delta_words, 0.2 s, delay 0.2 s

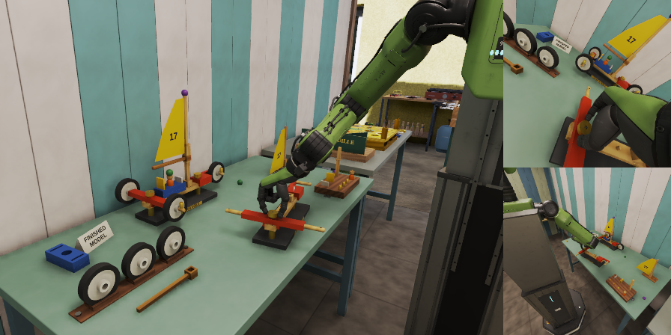R 70 394 833, 2 100 0, -85 2 52, 18, tips 15 24 125, 15 69 125, 6 44 72, -10 41 65. Base. Camera 493, 1 31 95, 100 -3 0

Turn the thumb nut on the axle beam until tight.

R right 0 tipaway 0 close 18t501509499i501493499m500499502r500500500 B500500500
